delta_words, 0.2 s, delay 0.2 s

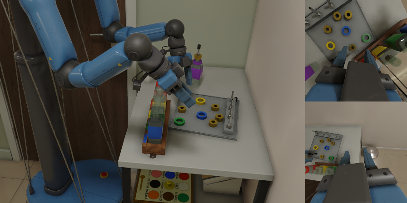R 117 516 827, 66 74 8, 12 0 -99, 42. L 137 660 1158, 19 94 -27, -83 0 -56, 55. Base. Camera 807, 1 54 84, 100 -2 0

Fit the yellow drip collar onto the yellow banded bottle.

R away 1 L right 63 down 51 away 51 tipnear 3 ccw 2 tipright 2 B500500500
